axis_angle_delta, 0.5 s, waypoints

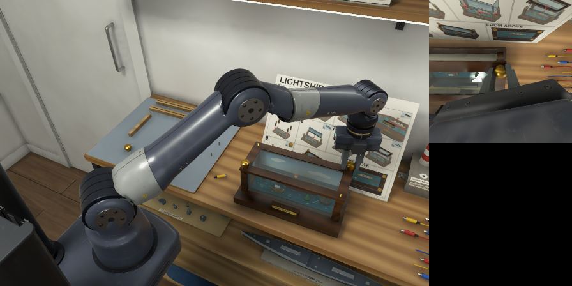R 534 -437 144, -1 -1 -100, 33 -94 0, 25. Base. Camera -259 -485 877, 64 40 -66, 48 -88 -6

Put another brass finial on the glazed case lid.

position: 0.0 0.0 -0.1; rotation: -0.01 0.00 -1.00 64.3; gripper: 0.0
base: 0.0 0.0 0.0
